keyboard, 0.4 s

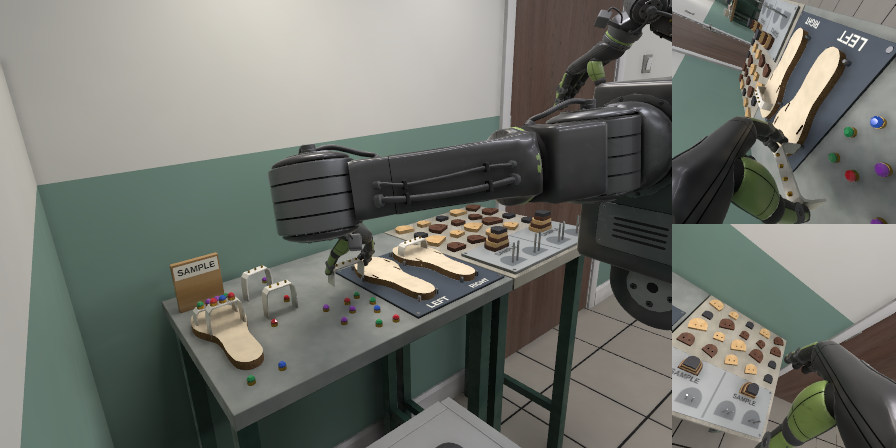R 568 74 1016, 0 100 0, -44 0 90, 96, tips 15 -12 123, 21 106 124, 4 106 125, -13 107 122, -28 104 102. L -2 359 837, -26 89 37, -82 -1 -57, 75, tips 15 -2 125, 24 -93 126, 6 -91 126, -10 -41 58, -21 -40 52. Camera 424, -2 30 95, 100 7 0

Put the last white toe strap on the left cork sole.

R> w1 L> d52 w69 i2 j2 x15 ring 0 -1 -2
